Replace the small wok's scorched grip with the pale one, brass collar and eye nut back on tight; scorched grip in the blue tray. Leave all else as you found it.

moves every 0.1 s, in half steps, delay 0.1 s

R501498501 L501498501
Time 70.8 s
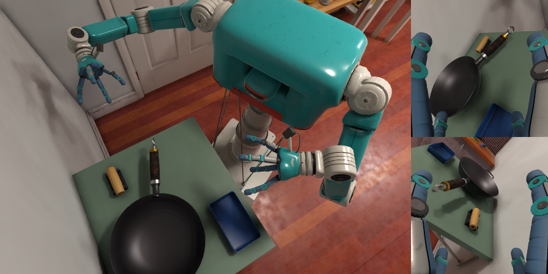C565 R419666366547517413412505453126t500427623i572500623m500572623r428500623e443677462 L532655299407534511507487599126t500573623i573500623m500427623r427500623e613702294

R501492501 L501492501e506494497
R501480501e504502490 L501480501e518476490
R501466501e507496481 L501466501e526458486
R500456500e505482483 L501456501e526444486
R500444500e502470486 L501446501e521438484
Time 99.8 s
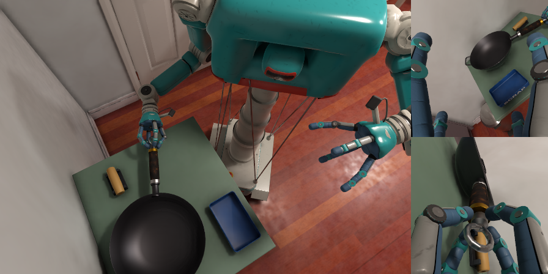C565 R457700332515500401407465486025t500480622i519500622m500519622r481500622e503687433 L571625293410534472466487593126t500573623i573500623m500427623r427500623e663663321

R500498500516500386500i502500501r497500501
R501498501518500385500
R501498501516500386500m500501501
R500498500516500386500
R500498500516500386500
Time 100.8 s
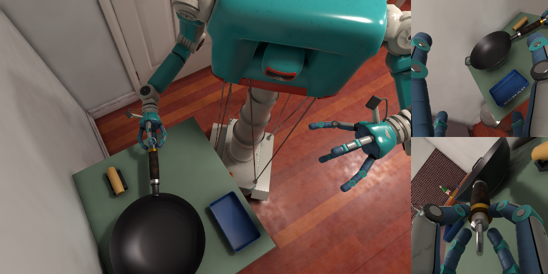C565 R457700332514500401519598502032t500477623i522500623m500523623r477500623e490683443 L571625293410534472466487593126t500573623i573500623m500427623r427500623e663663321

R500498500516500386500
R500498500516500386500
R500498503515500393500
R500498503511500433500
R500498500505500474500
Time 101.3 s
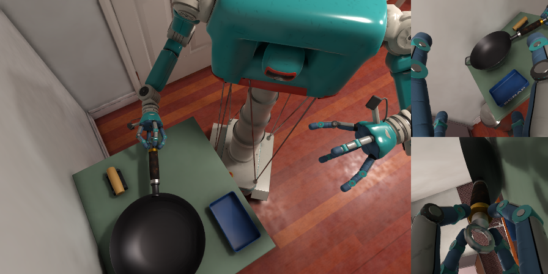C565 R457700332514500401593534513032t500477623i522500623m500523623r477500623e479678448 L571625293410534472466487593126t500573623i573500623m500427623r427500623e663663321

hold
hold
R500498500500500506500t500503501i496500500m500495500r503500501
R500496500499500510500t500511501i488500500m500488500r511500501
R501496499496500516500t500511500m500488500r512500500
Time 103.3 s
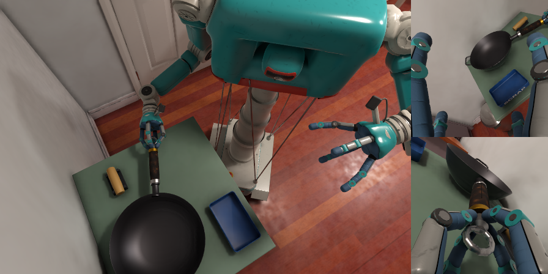C565 R457700332514500401401506486012t500487622i513500622m500513622r487500622e501686434 L571625293410534472466487593126t500573623i573500623m500427623r427500623e663663321

R500498503482500618500m500473481
R499498501484498617500t500520487i472500479m500471479r527500481
R499498501484500617500t500519488i473500481m500472480r525500483
R500498503485500609500
R500498503491500571500
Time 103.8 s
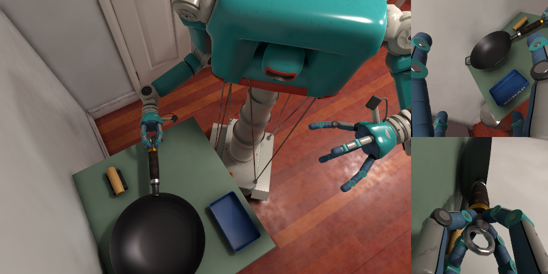C565 R457700332514500401457410494013t500487622i513500622m500513622r487500622e506688430 L571625293410534472466487593126t500573623i573500623m500427623r427500623e663663321

R499498501497500527500
hold
Ri473499481
R500498503t500514492i479499487m500478487r519499489
R500498503500500497500t500505498i492500497m500492497r507500497
R499498504500500492500t500499500i501500500m500501500r499500500
R500498506503502473500t500498500i502500500m500502500r498500500
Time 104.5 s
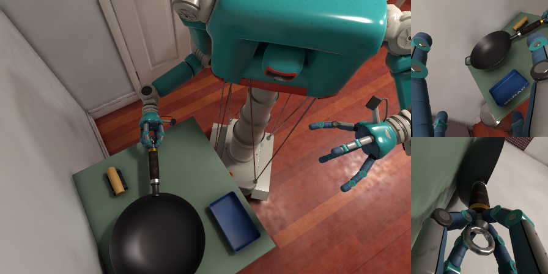C565 R457700332514500401466406496014t500486623i514500623m500514623r486500622e506688429 L571625293410534472466487593126t500573623i573500623m500427623r427500623e663663321

R499498504508502450500t500497499i503500499m500503499r497500499
R500496503510500422500t500496499i503500499m500503499r496500499
R500496503513500399500t500494500i507500500m500507499r494500500
R501498501515500388500t500495501m500506500r494500501
R500498500515500388500t500496501m500505501
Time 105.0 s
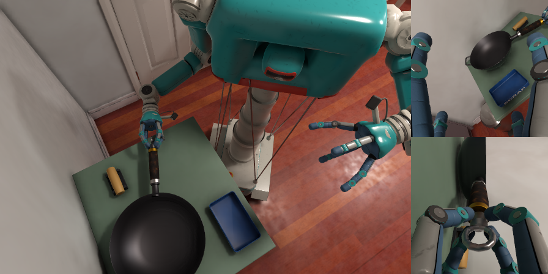C565 R457700333513500401422438490023t500481622i518500622m500518622r482500622e505687432 L571625293410534472466487593126t500573623i573500623m500427623r427500623e663663321

R500498500515500388500
R500498500516500386500
R500498500515500385500
R501496501515500385500
R501498501515500385500
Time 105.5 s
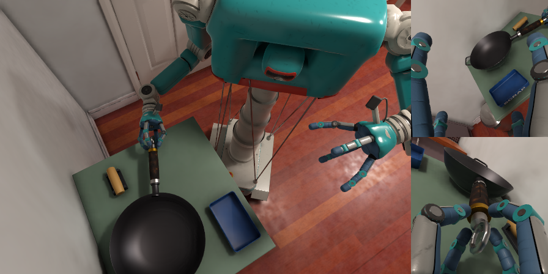C565 R457700332513499401413547488032t500478623i523500623m500523623r478500623e499685437 L571625293410534472466487593126t500573623i573500623m500427623r427500623e663663321

R500498500516500386500
R500498500516500386500
R501496501515500388500
R501496501514500386500
R499498501515500385500
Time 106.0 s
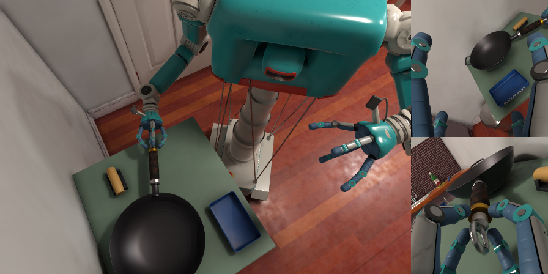C565 R457700332513499401498600499032t500478623i523500623m500523623r478500623e492683443 L571625293410534472466487593126t500573623i573500623m500427623r427500623e663663321

R499498501516500386500
R500498500516500386500
R501498501516500386500
R501498501515500393500
R500498500509500432500
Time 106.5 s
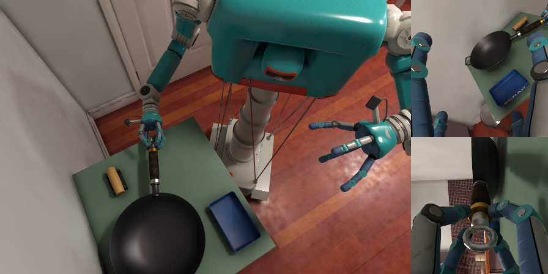C565 R457700333513500401585551511032t500478623i523500623m500523623r478500623e482679448 L571625293410534472466487593126t500573623i573500623m500427623r427500623e663663321

hold
hold
hold
R500496500499500504500t500504500i497500500m500496500r503500500
R500498500499498510500t500511500i489500500m500488500r511500500
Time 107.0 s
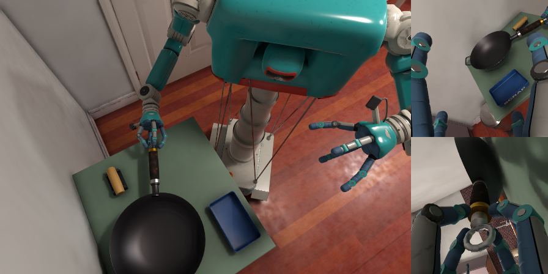C565 R457700332513500401594533513032t500478623i523500623m500523623r478500623e480678448 L571625293410534472466487593126t500573623i573500623m500427623r427500623e663663321

R500498500499498516500t500511500
R499498499497500527500t500504499i495500499m500495498r504500499
R500498500490500560500t500510494i485500491m500484490r515500491
R500498500486500597500t500518488i475500482m500473480r525500482
R500498500484500614500t500524483i468500475m500467474r532500475
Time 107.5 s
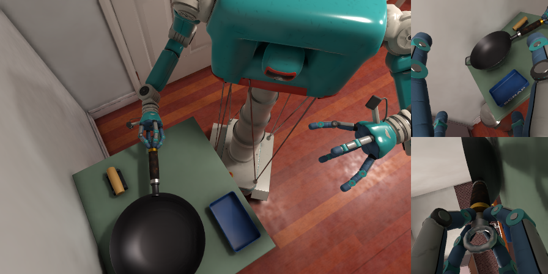C565 R457700332514500401577563511014t500486622i514500622m500514622r487500622e485681446 L571625293410534472466487593126t500573623i573500623m500427623r427500623e663663321

R500498503482500618500t500524482i467500473m500466472r533500473
R500498503482500618500t500524482m500466471
R499498504484500617500
R499498504484500617500
R500498503482500618500
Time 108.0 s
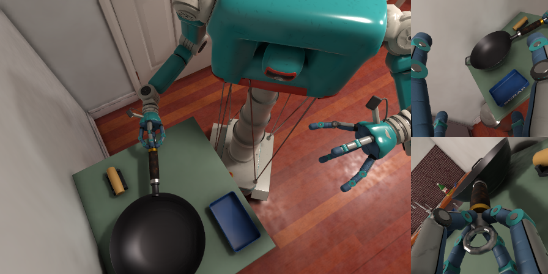C565 R457700332514500401480598497012t500488621i513500621m500513622r488500621e495685440 L571625293410534472466487593126t500573623i573500623m500427623r427500623e663663321

R500498503482500618500
R500498503482500618500
R499498501482500618500
R497498503484500617500
R499496504484500617500
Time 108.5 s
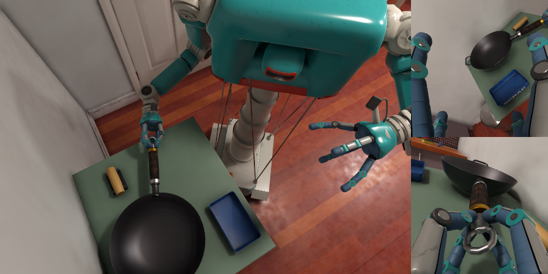C565 R457700332514499401408537487012t500488621i513500621m500513622r488500621e501686435 L571625293410534472466487593126t500573623i573500623m500427623r427500623e663663321

R500496503484498617500
R500496503482498618500
R500496503482500618500
R500498503482500618500
R500496503485500609500
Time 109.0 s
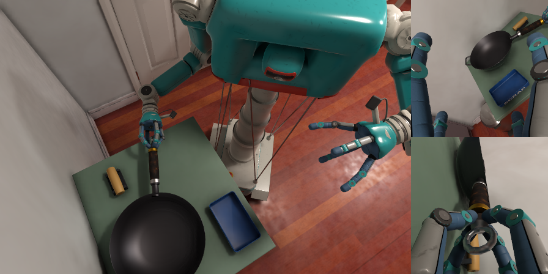C565 R457700332514500401432427491012t500488621i513500621m500513622r488500621e505687430 L571625293410534472466487593126t500573623i573500623m500427623r427500623e663663321

R500496503489500570500
hold
R500498503499500504500
hold
hold
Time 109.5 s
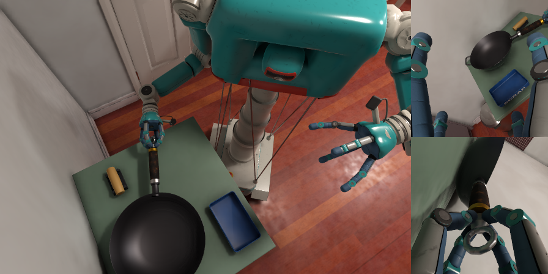C565 R457700332514500401468405496012t500488621i513500621m500513622r488500621e506688429 L571625293410534472466487593126t500573623i573500623m500427623r427500623e663663321

R499496501501498496500t500519487i474500481m500472480r526500481
R499496501501498490500t500507497i490500495m500489495r510500495
R499498501503498473500t500499500i501500500m500501500r499500500
R499498501507498452500t500498500i502500500m500502500r498500500
R499498499513500425500t500497500i503500500m500503500r497500500
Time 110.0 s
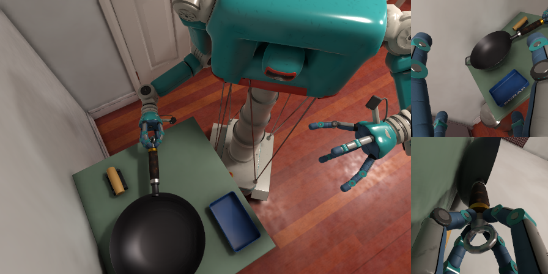C565 R457700332515499401450414493017t500485622i515500622m500515622r486500622e505688430 L571625293410534472466487593126t500573623i573500623m500427623r427500623e663663321

R499498499516500405500t500497500i503500500m500504500r496500500
R500496500515500396500t500494500i505500500m500507500r494500500
R500498503515500393500t500493501i506500501m500506501r494500502
R500498503518500393500t500495501i504500501
R501498501518500393500t500498501r497500501
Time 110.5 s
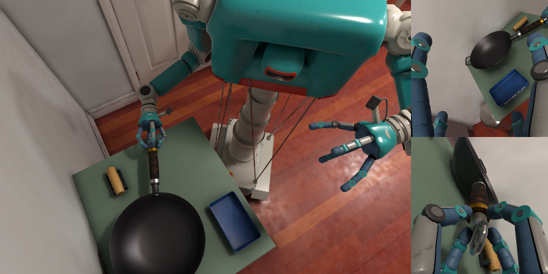C565 R457700332516500401402490485031t500478623i521500622m500521623r479500623e501687434 L571625293410534472466487593126t500573623i573500623m500427623r427500623e663663321

R500496500517500395500
R500498500517500395500r499500500
R500498500517500392500i501500500
R500498500517502395500
R501498501517500395500
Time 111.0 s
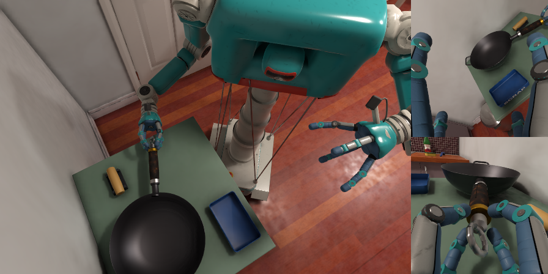C565 R457700332515500401438578490031t500477623i522500623m500522623r478500623e496685438 L571625293410534472466487593126t500573623i573500623m500427623r427500623e663663321

R501498501517500395500
R499498501517500392500
R499498501517500392500
R500498500517500395500
R501498501515500402500
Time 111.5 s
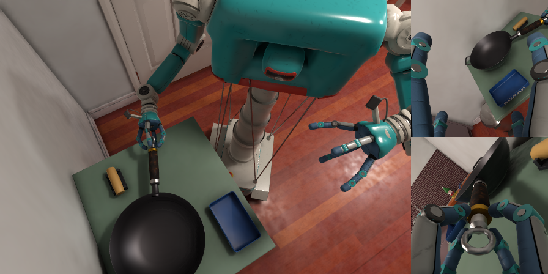C565 R457700332515499401530595504031t500477623i523500623m500522623r478500623e489683443 L571625293410534472466487593126t500573623i573500623m500427623r427500623e663663321

R501498501509500437500
hold
hold
R500496500500500500500
hold
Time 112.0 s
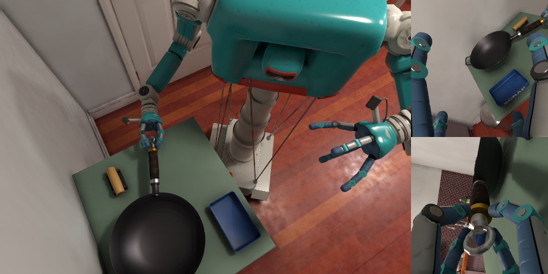C565 R457700332515499401555583508031t500477623i523500623m500522623r478500623e486682445 L571625293410534472466487593126t500573623i573500623m500427623r427500623e663663321

hold
R500498503500502506500t500505500i497500500m500496500r504500500
R500498503499502510500t500512500i489500500m500488500r512500500
R500498503498502514500
R500498503496500524500t500506500i490500500m500494500r505500500
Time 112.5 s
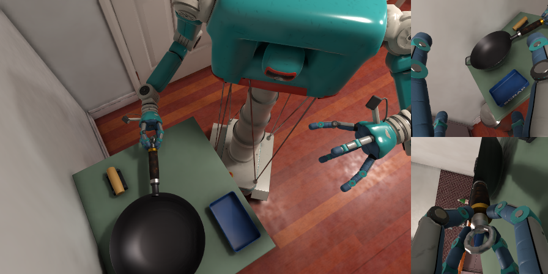C565 R457700332514500401550586507016t500486624i516500623m500515624r485500624e487682445 L571625293410534472466487593126t500573623i573500623m500427623r427500623e663663321

R500498503492500558500t500501499m500499499
R500498500487500590500t500507496i493500496m500490495r510500495
R500496500485500604500t500516491i482500488m500478487r522500487
R500496500485498607500t500517491i481500488m500477487r524500486
R500498500483498608500t500515492i482500489r522500487
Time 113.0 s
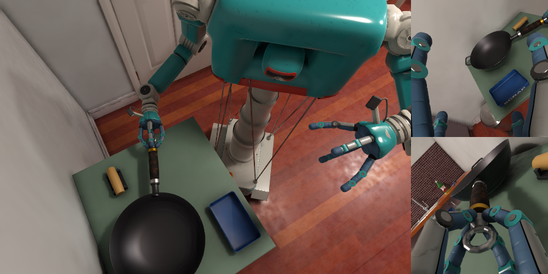C565 R457700332514500401476597497013t500487623i513500623m500514623r486500623e494684441 L571625293410534472466487593126t500573623i573500623m500427623r427500623e663663321

R500498500483500608500m500479488
R500498500483500608500i483500490r521500488
R500498500483500608500
R500498500483500608500
R500498500483500608500r520500488
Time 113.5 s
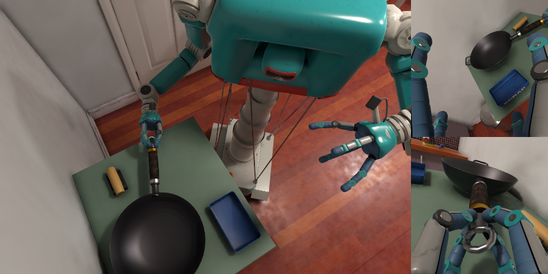C565 R457700333514500401410541487013t500487623i513500623m500514623r486500623e499686436 L571625293410534472466487593126t500573623i573500623m500427623r427500623e663663321

R500498500483500608500m499479488r521500488
R500498500483500608500i484500491m499480489r520500489
R500498500483500608500
R499498501485500601500
R497498506492500564500
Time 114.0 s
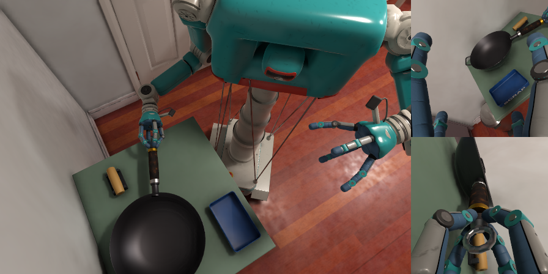C565 R457700333514499401422438489013t500487623i513500623m500514623r486500623e504687431 L571625293410534472466487593126t500573623i573500623m500427623r427500623e663663321

R498498511496500524500
Rt500514493m499481489
R500498506m499481489
Rm499481489
Rm499481490
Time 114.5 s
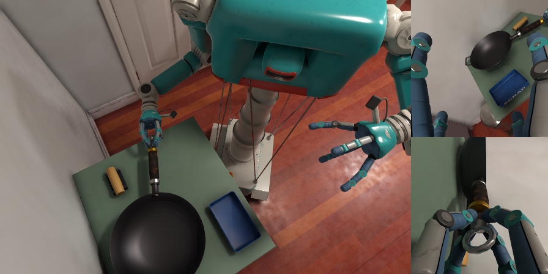C565 R456700334514499401429430490013t500487624i513500623m500514623r486500623e505687432 L571625293410534472466487593126t500573623i573500623m500427623r427500623e663663321

R501496501503500500500t500513493i485500492m499481490r519500490
R507496513514500502500m498482490
R513496524530498503500m498482490
R525494520547498506500i486500492m498482490r518500490
R531492510557498510500m498483491e487486540
R535492503561500511500m498483491e488496513
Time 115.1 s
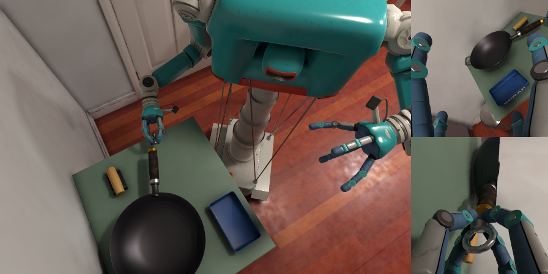C565 R460700338515526405432433471013t500487624i513500623m500514623r486500624e503683441 L571625293410534472466487593126t500573623i573500623m500427623r427500623e663663321

R537494502565500509500i485500492m498482490r519500489e484508488
R537496502565500509500m498482490e473518464
R534502502565502509500t499514492i484500491m498481489r520500488e466526443
R537506499565502509500i483500490m498480489r521500488e460530423
R538506497565500509500t499516491i481500489m498478487r523500486e458528408
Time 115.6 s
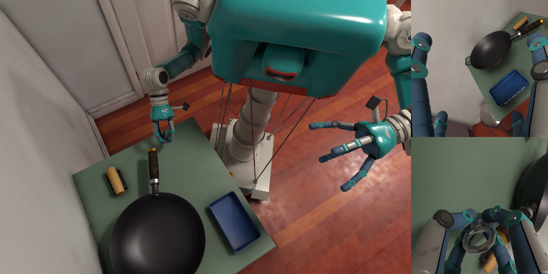C565 R471701339510575435437454437013t500487623i513500623m500514623r486500623e496688430 L571625293410534472466487593126t500573623i573500623m500427623r427500623e663663321

R541510497565500509500t499517490i480500488m498477486r524500485e460524396
R544514494563500509500t499517490m498477486e429514403
R534512493547500509500m498477486e366490435
R520512499533500506500m498477486e339468458
R516512504527500503500m498477486e361458457
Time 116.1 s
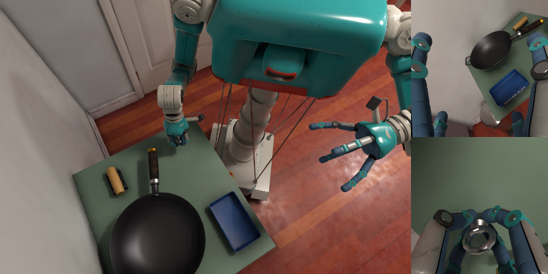C565 R480705338502598480440485422013t500487623i513500623m500514623r486500623e470688410 L571625293410534472466487593126t500573623i573500623m500427623r427500623e663663321

R517512502526500502500m497477486e395456448
R516514498521500501500m497477486e424460450
R508526500516500501500m497477486e450470469
R506534503508500500500m497477486e471482487
R504528501504500498500m497477486e483488498
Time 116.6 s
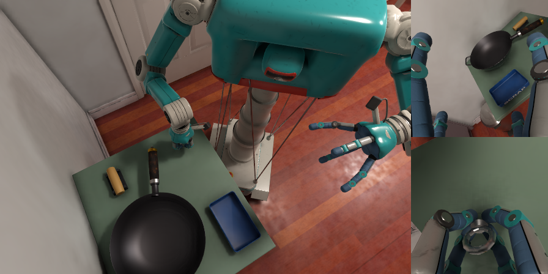C565 R483710338500600498440498420013t500487623i513500623m500514623r486500623e452680400 L571625293410534472466487593126t500573623i573500623m500427623r427500623e663663321

R503516500m497477486e487492499
R500506500m497477486e493494502
Rm497477486e497498503
Rt499517490m497477486
Rt499517490m497477486
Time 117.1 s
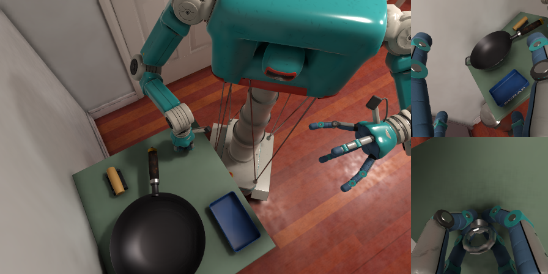C565 R484714338500600500440500420013t500487623i513500623m500514623r486500623e449678400 L571625293410534472466487593126t500573623i573500623m500427623r427500623e663663321

Rt499512494i485500492m498483491r518500490
Rt500504498i496500498m499495498r505500498e493496499
R500498503500498500500t500499500i501500500m500501500r499500500
R500496503t500498500i502500500m500502500r498500500e486490495
R500494500500500500500t500497500i503500500m500503500r497500500e484488493
R500494500t500496500i504500500m500504500r496500500e484488493
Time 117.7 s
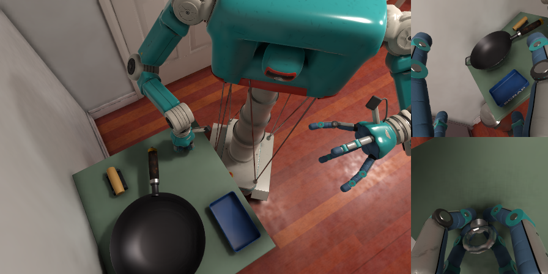C565 R484714338500600500440500420018t500485624i515500623m500516624r484500624e447677399 L571625293410534472466487593126t500573623i573500623m500427623r427500623e663663321

R501488501t500487499i513500500m500512499r488500499e487488493
R501464501t500481499i520500500m500519499r481500499e487490488
R499444501496498499500t500482499i518500500m500518499r482500499
R487442505483492492500t500489500m500513500r487500500
R478452509468484487500i506500500r494500500
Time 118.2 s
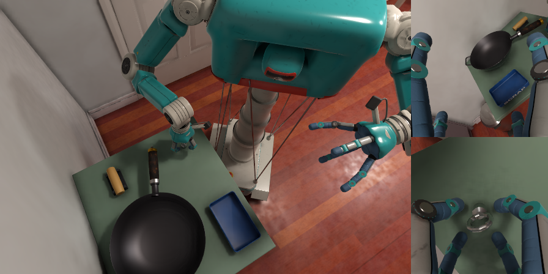C565 R484706338501600497441499419054t500466623i533500623m500533623r467500623e444674396 L571626293410534472466487593126t500573623i573500623m500427623r427500623e663663321

R469470515456476480500
R465486517447472478500m500501500
R462492517443470476500
R462492517441470475500e506436651
R462494514440474476500e519442628
